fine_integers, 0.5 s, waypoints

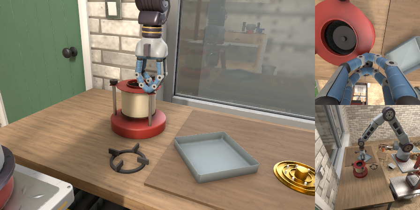R 733 -67 183, 0 0 -100, 10 -100 0, 0, tips 20 -1 146, 18 5 146, -18 2 145, -18 -5 146. Camera 119 -330 402, 86 33 -39, 38 -93 4
73297,-6737,18341,31341,1556,10,0,1956,-70,14571,1842,536,14646,-1842,158,14540,-1842,-530,14598

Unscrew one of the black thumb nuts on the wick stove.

73320,-6740,18354,24905,19079,58,0,1866,558,14212,1842,-767,14032,-1842,-884,14030,-1842,679,14064
